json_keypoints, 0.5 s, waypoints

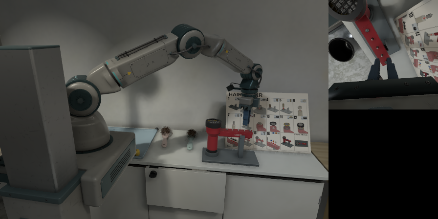R 447 -552 185, 1 0 -100, 92 -38 1, 15. Base. Camera -568 -400 557, 93 20 -31, 21 -98 -2
{"arm": {"points": [445.8, -551.9, 304.9, 430.6, -545.1, 184.8, 463.3, -558.5, 185.1]}, "base": [0.0, 0.0, 0.000]}

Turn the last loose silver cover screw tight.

{"arm": {"points": [445.5, -570.7, 283.6, 428.9, -571.5, 163.4, 464.2, -570.8, 163.7]}, "base": [0.0, -0.1, 0.000]}
